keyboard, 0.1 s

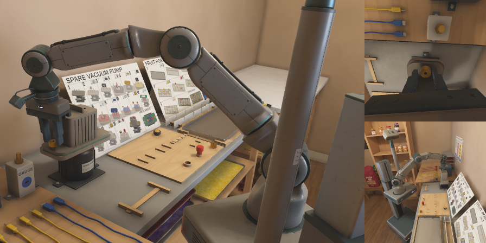R -327 407 852, 6 99 10, -93 2 38, 33. Base. Camera 563, 3 35 93, 100 -9 0

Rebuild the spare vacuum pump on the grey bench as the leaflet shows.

> f1 q3
